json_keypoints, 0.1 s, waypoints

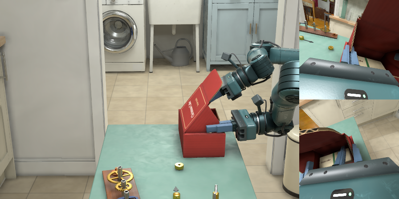R 524 -144 111, 84 -3 -54, -8 -99 -6, 22. L 521 20 88, 100 7 -6, 7 -100 5, 3. Base. Camera 673 1271 642, 2 -94 -35, -100 -1 -1
{"right": {"points": [423.0, -140.3, 175.7, 525.5, -123.2, 112.1, 522.3, -164.6, 109.4]}, "left": {"points": [401.8, 11.5, 96.0, 522.1, 8.8, 89.0, 520.5, 31.3, 87.8]}, "base": [0.0, 0.0, 0.000]}

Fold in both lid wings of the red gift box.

{"right": {"points": [396.3, -142.6, 196.3, 498.6, -126.1, 132.3, 495.1, -167.4, 129.6]}, "left": {"points": [403.0, 11.9, 94.6, 523.2, 8.2, 85.7, 521.3, 32.7, 84.4]}, "base": [0.1, -0.1, 0.000]}
